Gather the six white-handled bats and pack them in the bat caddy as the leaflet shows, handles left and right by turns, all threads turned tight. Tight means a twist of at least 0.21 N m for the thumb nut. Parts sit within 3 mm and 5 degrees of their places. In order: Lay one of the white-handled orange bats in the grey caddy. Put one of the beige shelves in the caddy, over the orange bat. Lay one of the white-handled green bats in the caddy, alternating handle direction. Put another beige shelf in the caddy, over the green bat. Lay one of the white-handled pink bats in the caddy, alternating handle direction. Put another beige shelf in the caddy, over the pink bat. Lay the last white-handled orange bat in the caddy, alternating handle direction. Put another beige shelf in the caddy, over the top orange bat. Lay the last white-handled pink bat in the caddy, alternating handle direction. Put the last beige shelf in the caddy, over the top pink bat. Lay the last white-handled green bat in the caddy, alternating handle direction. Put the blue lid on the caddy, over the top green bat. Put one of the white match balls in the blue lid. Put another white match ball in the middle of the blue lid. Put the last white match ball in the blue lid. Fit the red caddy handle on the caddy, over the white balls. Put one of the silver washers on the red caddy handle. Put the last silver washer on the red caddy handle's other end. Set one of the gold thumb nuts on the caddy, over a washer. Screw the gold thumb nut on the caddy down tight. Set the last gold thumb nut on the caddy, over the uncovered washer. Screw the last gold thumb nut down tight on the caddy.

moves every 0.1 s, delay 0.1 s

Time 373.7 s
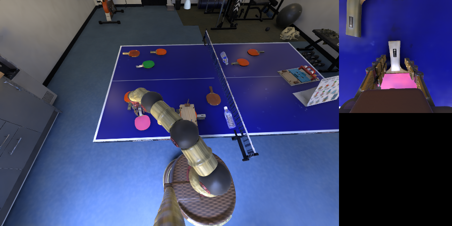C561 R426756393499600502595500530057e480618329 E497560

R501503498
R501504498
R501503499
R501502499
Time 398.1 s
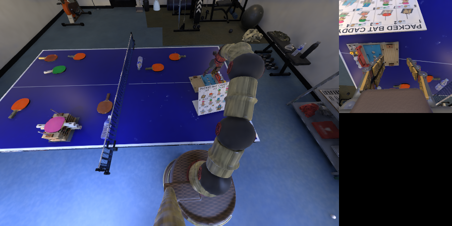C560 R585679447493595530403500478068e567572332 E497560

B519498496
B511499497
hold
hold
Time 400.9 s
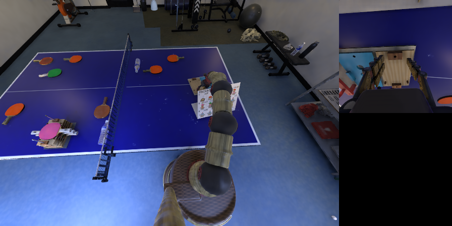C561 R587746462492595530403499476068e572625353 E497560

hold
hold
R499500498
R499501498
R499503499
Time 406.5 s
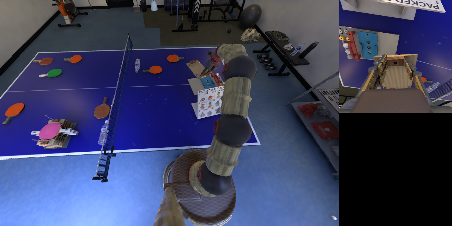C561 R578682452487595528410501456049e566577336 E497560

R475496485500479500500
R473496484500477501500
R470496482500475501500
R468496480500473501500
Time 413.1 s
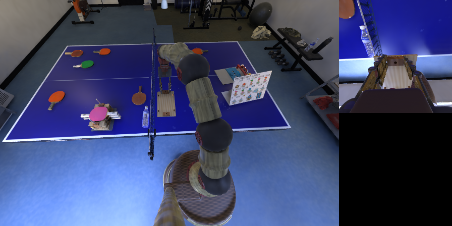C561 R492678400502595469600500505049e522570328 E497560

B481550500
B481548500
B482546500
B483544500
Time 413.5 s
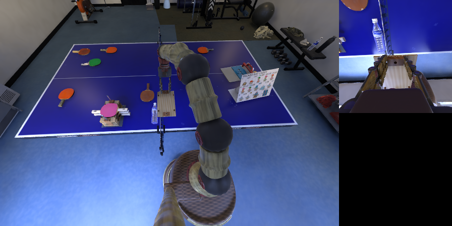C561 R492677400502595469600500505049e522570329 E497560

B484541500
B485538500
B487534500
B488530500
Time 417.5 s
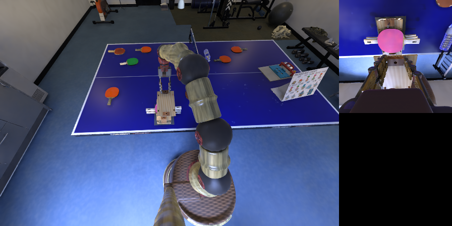C560 R491678401501595469600500505049e521571330 E497560

B529512500
B527510500
B522509500
B515506500
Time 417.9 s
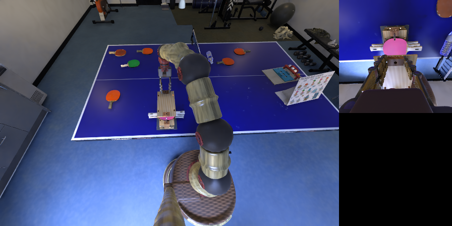C561 R492677400501595469600500505049e522570328 E497560

B508503500
hold
hold
hold
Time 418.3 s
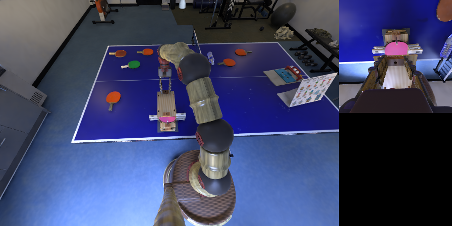C561 R492677399501595469600500505049e522569327 E497560

hold
hold
hold
hold
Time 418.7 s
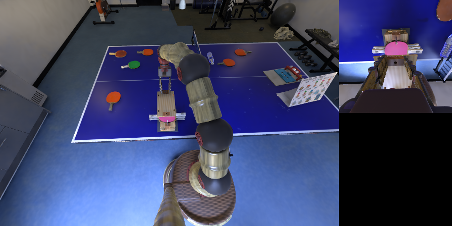C561 R492678401501595469600500505049e522570329 E497560

hold
R502501497
R502505496
R503509494
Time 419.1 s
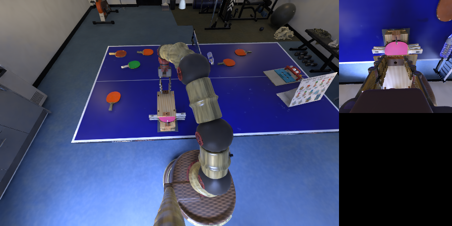C561 R492678400501595469600500505049e522570328 E497560

R503513492500500501500
R505518489
R505521488501501501500
R505522488501501502500
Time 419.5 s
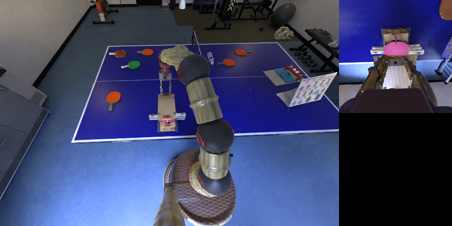C561 R493685397501595469600501505049e522570328 E497560

R504521490
R503519493
R502515497
R501510498
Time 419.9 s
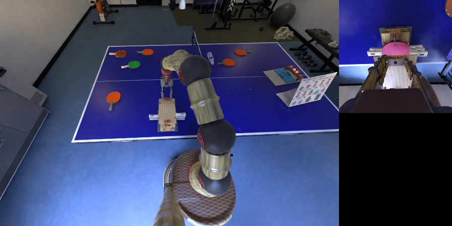C561 R494695394499596471600503504049e522572328 E497560

R501506498
hold
R502499499
hold
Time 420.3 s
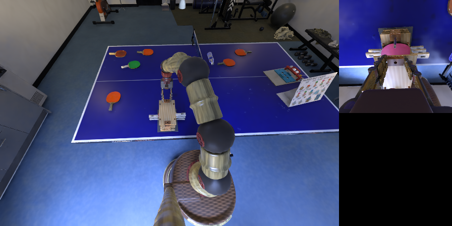C561 R494699393499596471600502504049e522573329 E497560

R501498499
hold
R501498501
R501498504
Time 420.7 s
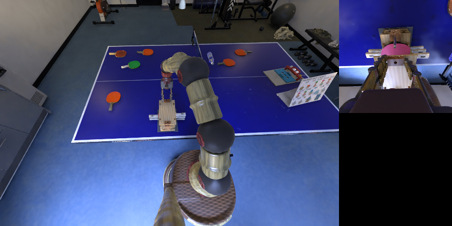C561 R494699394499596471600502504049e522574329 E497560

R501499509
R500500513
R500501513
R500500511
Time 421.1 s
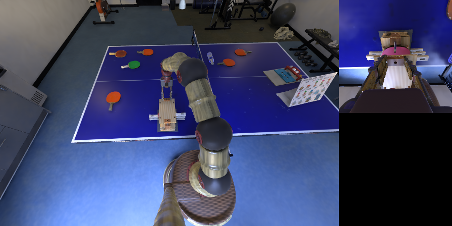C561 R494699398499595470600502504049e522577332 E497560

R500500507
R501500503
R501500500
hold
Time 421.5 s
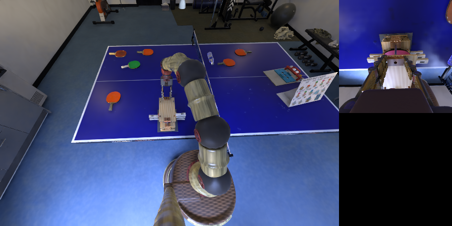C561 R494700401499596470600502504049e522579334 E497560

hold
R501498498
R501500498
R501501498
R501502498
R501503499
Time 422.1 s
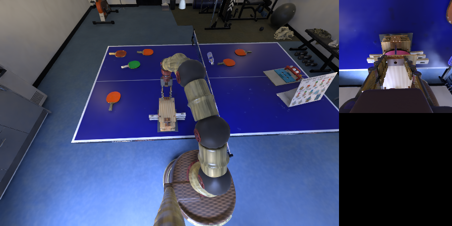C561 R494701401499596471600502504049e521580334 E497560

R501503499
R502503499
R502503499
R501503498
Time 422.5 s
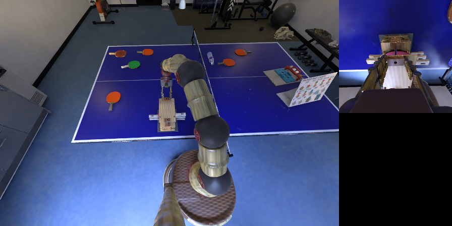C561 R494703401499596471600502504049e521581335 E497560

R501503498
R501503499
R501503499
R501502499
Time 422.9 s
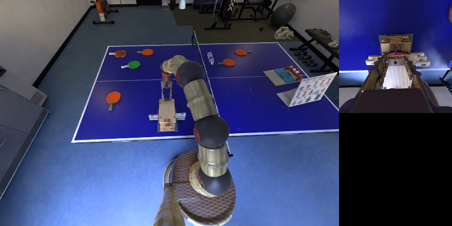C561 R494706401499596471600502504049e521582336 E497560

hold
hold
hold
hold
R501500499
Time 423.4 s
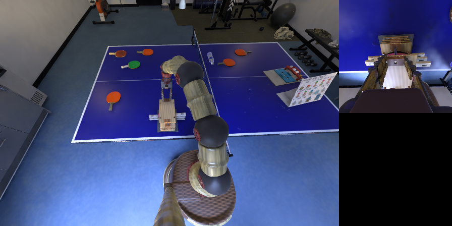C561 R494707401499596471600502504049e521583336 E497560

R501503499
R501505499500499499500
R501506499
R501509498500500499500
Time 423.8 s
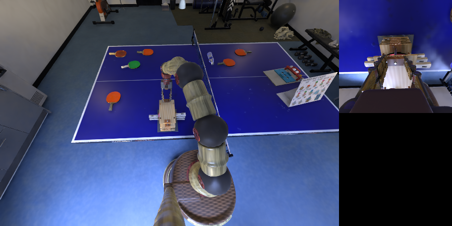C561 R494709401500596471600502505049e521584336 E497560

R501512498
R501513499
R501514499
R501515499
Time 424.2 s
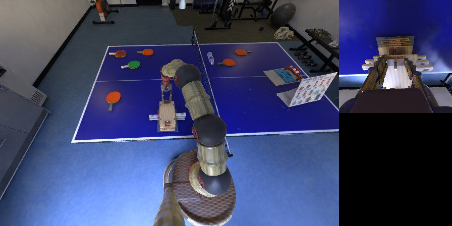C561 R494715401501596471600501505049e520587338 E497560

R501515498
R501512498
R501509499
R501506499
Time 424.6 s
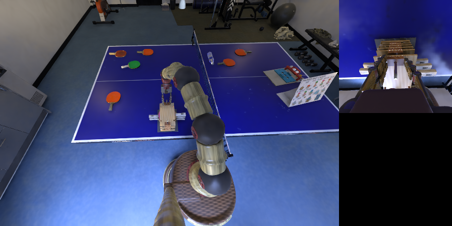C561 R494722401501596471600501505049e519591340 E497560

R501503498
R501501499
R501502499
hold
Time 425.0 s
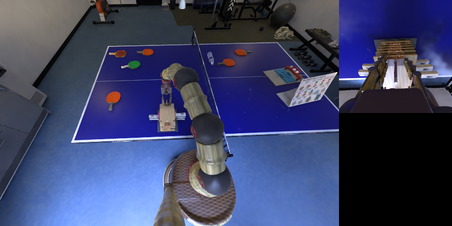C561 R494724401501595470600501505049e519594341 E497560

hold
hold
R501499498501500500515
hold
hold
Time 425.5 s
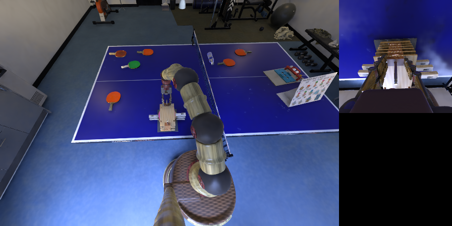C561 R494725401501595470600500505049e519594341 E497560

R501498499501500501500
hold
hold
hold
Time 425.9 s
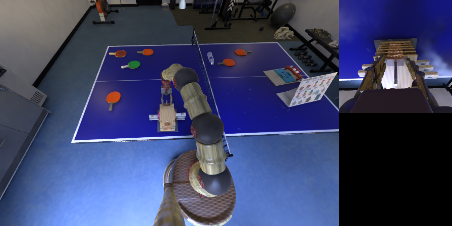C561 R494725401500596470600501505064e519594341 E497560

hold
R501495500
R501489501
R501481503
R501475504
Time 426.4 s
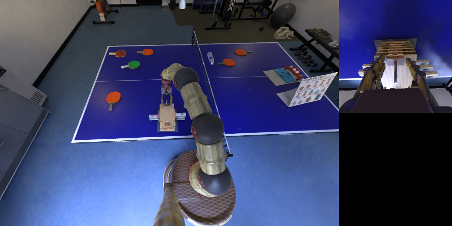C561 R494723401500596471600501505065e519593340 E497560

R501467503
R501459501
R502451500
R502447499
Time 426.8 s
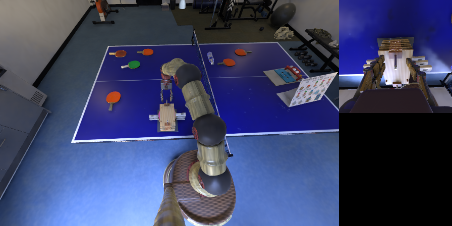C561 R494710403500596471600501505065e520586337 E497560

R505448499500503500492
R510452500500507500500
R518462501501513500500
R526475503501519499500
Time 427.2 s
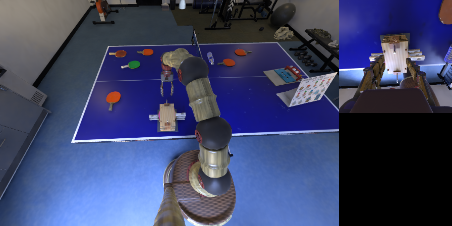C561 R495689404499596472600501500065e524574332 E497560

R533486504502523499500
R537493505503526499500
R539496504503529499500
R540497504503529499500
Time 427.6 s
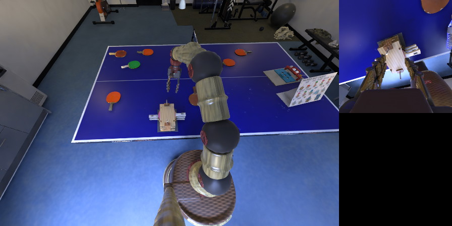C561 R508682406491597477594501467057e532568328 E497560

R540496505503529498500
R540497505502529498500
R540497505502529497500
R541497505502529497500
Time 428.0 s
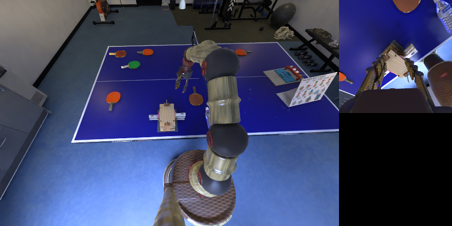C561 R525681409485598486571501430057e542563325 E497560

R541496505502529497500
R541497505502529496500
R540497505501529496500
R540497504501529496500
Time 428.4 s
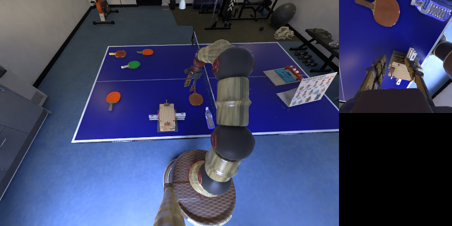C561 R542681411485599495534501406057e549561322 E497560

R540497505501529496500
R540497505500529496500
R540497505499529496500
R540497504499529496500
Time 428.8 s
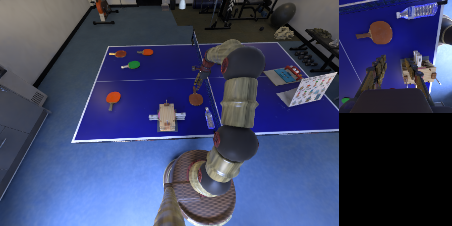C561 R559680414490599501490500400057e556560321 E497560

R540497504499529496500
R540497504499529497500
R539497504499529497500
R539497504498529497500
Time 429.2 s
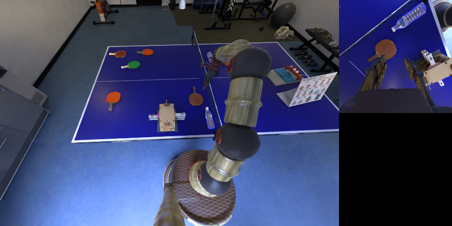C561 R576680416495600502448500414057e562562322 E497560

R538497505498529497500
R536498504498527497500
R532497503498524497500
R526497502498520498500
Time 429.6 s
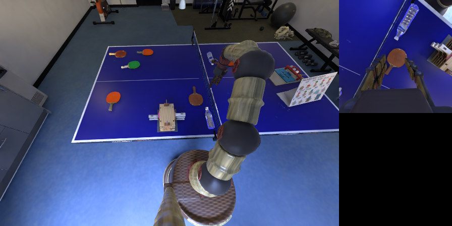C561 R593679419499600500417500444057e568566325 E497560

R519497502499514499500
R511498500499509499500
R505497499500505499500
R501498499500502499500
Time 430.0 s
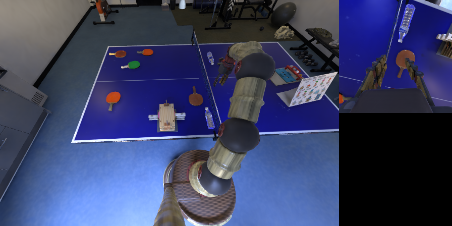C561 R602679420501600497407500464057e572569328 E497560

hold
hold
hold
hold
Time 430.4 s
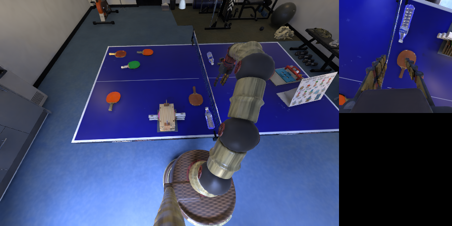C561 R602679420501600497406500466057e572569328 E497560

hold
R498498498
hold
R498498499
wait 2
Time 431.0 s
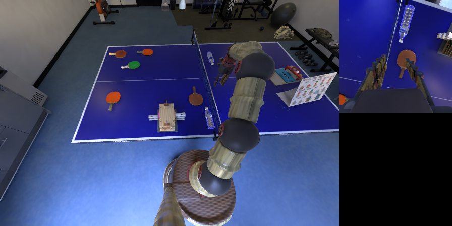C561 R602679420501600497406500466057e572569328 E497560

hold
B500503500
B500507500
B501513500
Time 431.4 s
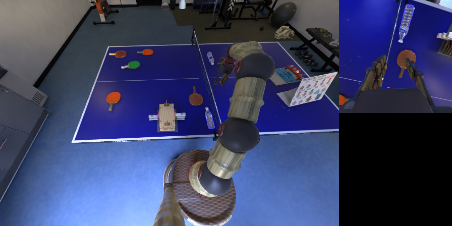C561 R602679420501600497406500466057e571569328 E497560

B501518500
B501523500
B501528500
B501534500
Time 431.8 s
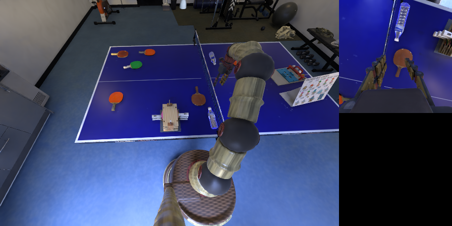C561 R601679420501600497406500466057e572569328 E497560

B501539500
B501543500
B502547500
B502551500
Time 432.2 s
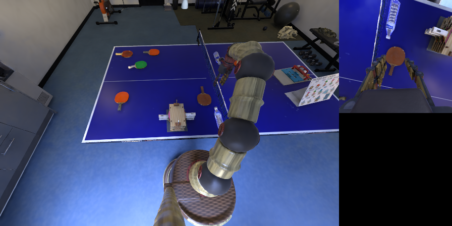C561 R601679420501600497406500466057e573569328 E497560

R499498499 B502555501
B502559501
B502562500
B502565500
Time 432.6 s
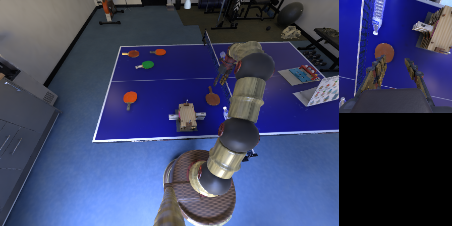C561 R602679420501600497406500466057e574569328 E497560

B503567500
B503570500
B502572500
B502573500
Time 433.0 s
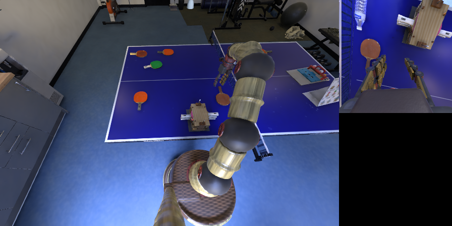C561 R602679420501600497406500466057e575569328 E497560

B503574501
B503574501
B502575500
B502575500
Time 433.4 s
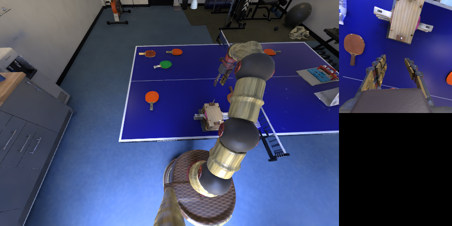C561 R602679420501600497406500466057e576569328 E497560

B503574500
B503574500
B502573500
B502571500
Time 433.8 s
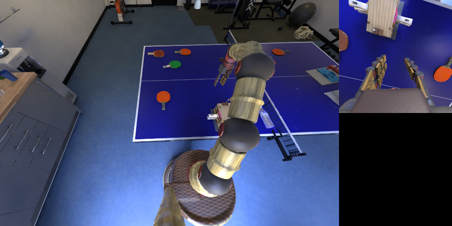C561 R602679420501600497406500466057e576569328 E497560

B503568500
B502566500
B502564500
B502561500
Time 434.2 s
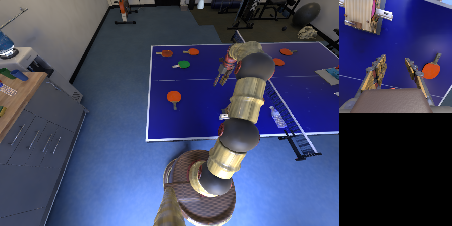C561 R602679420501600497406500466057e576569328 E497560

B502557501
B502553501
B502549500
B501545500
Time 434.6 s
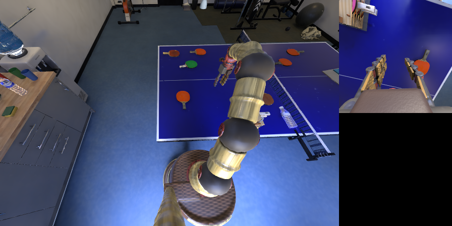C561 R602679420502600497406501466057e575569328 E497560

B501541500
B501536500
B501531500
B501526500
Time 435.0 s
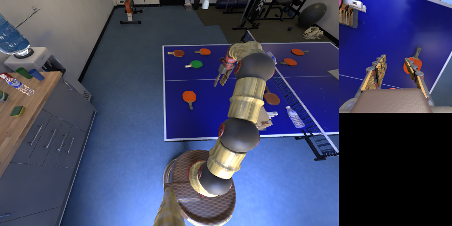C561 R603678420502600497406501466057e574569328 E497560

B501521500
B501516500
B501511500
hold
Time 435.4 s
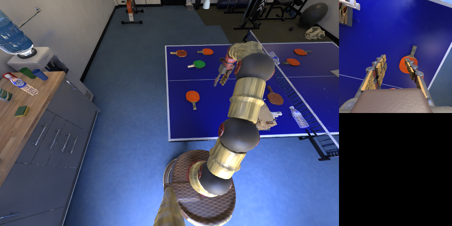C561 R602679420502600497406501466057e573569328 E497560

B499503498
B498505493
B497510486
B497515479
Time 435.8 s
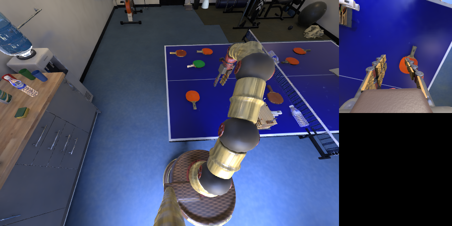C561 R602679420501600497406500466057e571569328 E497560

B496521472
B494526465
B493530459
B493534454
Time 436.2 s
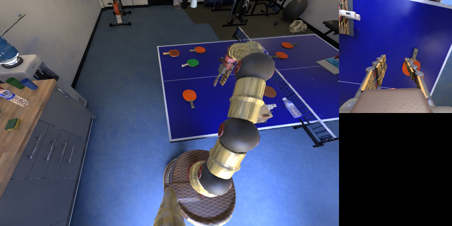C561 R602679420501600497406500466057e571569328 E497560

B492539448
B491543443
B490547438
B490551433
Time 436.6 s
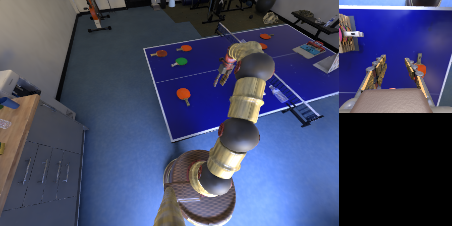C561 R602679420501600497406500466057e571569329 E497560

B490554429
B490556425
B489559422
B489561420
